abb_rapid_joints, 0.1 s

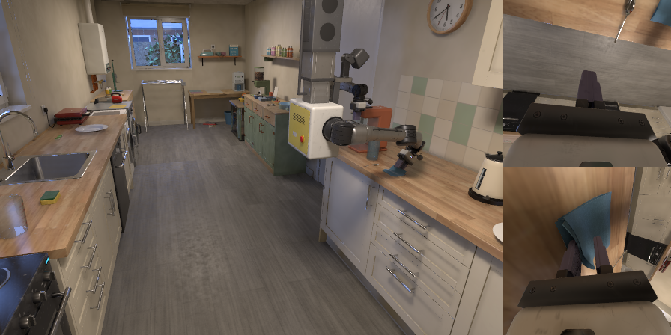R joints 86 4 -118 47 -52 101 -54, 553 -68 33, -63 -7 -77, -77 -1 64, 24. L joints 130 46 -111 125 -63 82 -108, 389 184 291, 0 0 -100, 0 -100 0, 0. Torso joints 535. Base. Camera -781 -1555 723, 25 90 -36, 96 -27 0
T_ROB_R: MoveAbsJ [86.2,3.8,-117.6,47.2,-51.6,100.9,-53.7], vmax, fine, tool0;
T_ROB_R: g_MoveTo 23.6;
T_ROB_L: MoveAbsJ [129.5,46.3,-111.2,125.2,-63.1,82.5,-107.8], vmax, fine, tool0;
T_ROB_L: g_MoveTo 0.0;
Set_torso [535.4];
Set_base [0.0,0.0,0.0];

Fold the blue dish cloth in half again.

T_ROB_R: MoveAbsJ [87.8,3.3,-117.5,45.6,-53.9,98.6,-54.7], vmax, fine, tool0;
T_ROB_L: MoveAbsJ [129.5,46.2,-111.2,125.3,-63.1,82.4,-107.7], vmax, fine, tool0;
T_ROB_L: g_MoveTo 0.4;
